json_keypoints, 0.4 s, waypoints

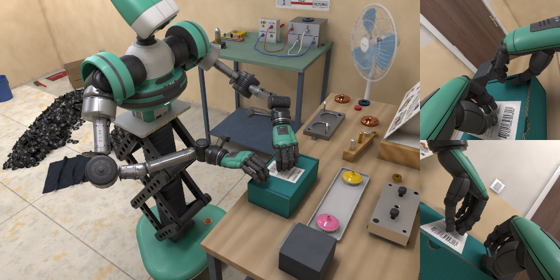R 551 -66 953, 75 8 -65, 65 7 76, 12, tips 15 35 124, 20 62 126, 4 61 125, -12 62 122, -28 64 110. L 571 10 953, 20 -25 -95, -57 76 -32, 5, tips 12 -36 125, 21 -57 126, 4 -56 125, -13 -57 122, -28 -59 109. Base. Camera 966 -758 1651, -56 62 -56, 78 62 -9
{"right": {"points": [460.4, -76.4, 1031.3, 540.6, -67.5, 941.0, 561.1, -65.3, 965.0], "thumb": [15.1, 35.1, 123.8], "index": [20.5, 61.8, 125.6], "middle": [3.9, 61.4, 125.3], "ring": [-12.5, 62.2, 121.9], "little": [-28.0, 64.1, 109.5]}, "left": {"points": [546.5, 40.3, 1066.2, 563.6, 19.8, 948.5, 577.9, 0.6, 956.7], "thumb": [12.3, -36.2, 124.8], "index": [21.3, -56.7, 125.5], "middle": [4.4, -56.3, 125.3], "ring": [-12.6, -57.4, 121.9], "little": [-27.8, -59.1, 109.2]}, "base": [0.0, 0.0, 0.000]}

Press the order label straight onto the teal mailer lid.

{"right": {"points": [462.2, -75.6, 1025.4, 536.4, -67.6, 928.4, 567.9, -64.1, 964.8], "thumb": [14.2, 17.9, 125.9], "index": [20.6, 62.2, 126.2], "middle": [3.9, 61.1, 125.4]}, "left": {"points": [522.0, 39.8, 1059.4, 535.7, 22.1, 940.5, 553.8, -2.2, 950.5], "thumb": [19.1, -29.6, 126.6], "index": [21.3, -56.3, 125.1], "middle": [4.2, -56.6, 125.3], "ring": [-12.6, -57.7, 121.9], "little": [-27.7, -59.8, 109.3]}}
